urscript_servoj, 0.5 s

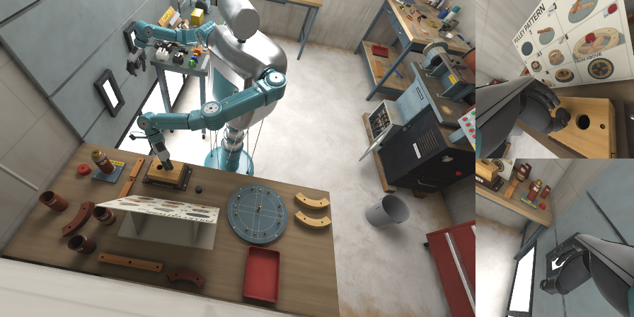R joints -12 58 34 118 68 -80 -1, 381 -459 1061, 0 -1 -100, 98 17 0, 45, tips 15 17 125, 21 77 126, 4 77 125. L joints 83 -4 -98 41 61 -105 132, 564 124 980, -2 3 -100, -5 -100 -3, 30, tips 15 -25 124, 22 -68 125, 4 -70 125. Torso joints 392. Base. Camera 718 683 1877, -43 -36 -83, -76 64 11
servoj([-0.2150, 1.0057, 0.5991, 2.0678, 1.1842, -1.3885, -0.0204]) # right
rq_move(137) # right
set_thumb([0.015, 0.017, 0.125]) # right
set_index([0.021, 0.077, 0.126]) # right
set_middle([0.004, 0.077, 0.125]) # right
servoj([1.4573, -0.0743, -1.7116, 0.7150, 1.0636, -1.8324, 2.3049]) # left
rq_move(177) # left
set_thumb([0.015, -0.025, 0.124]) # left
set_index([0.022, -0.068, 0.125]) # left
set_middle([0.004, -0.070, 0.125]) # left
set_torso([0.392])
set_base([0.000, 0.000, 0.0000])

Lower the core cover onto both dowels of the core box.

servoj([-0.2157, 1.0041, 0.5940, 2.0661, 1.1805, -1.3843, -0.0215]) # right
rq_move(136) # right
set_thumb([0.016, 0.017, 0.125]) # right
servoj([1.6029, -0.0174, -1.6588, 0.8457, 1.1279, -1.9753, 2.2946]) # left
rq_move(108) # left
set_thumb([0.015, -0.011, 0.124]) # left
set_index([0.021, -0.082, 0.126]) # left
set_middle([0.004, -0.083, 0.125]) # left
set_torso([0.393])
